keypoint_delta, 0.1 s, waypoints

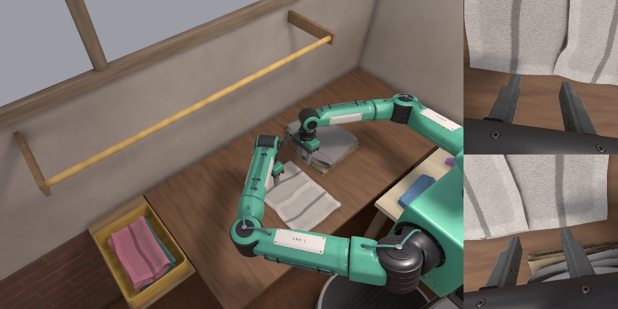R 267 1120 922, 0 99 -14, -57 12 82, 44. L 123 1120 812, 13 99 -6, 58 -12 -81, 43. Base. Camera 1258, -3 76 65, 100 4 0

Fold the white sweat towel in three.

R503487502482510524482494524 L497489503482510522482494522 B500499500
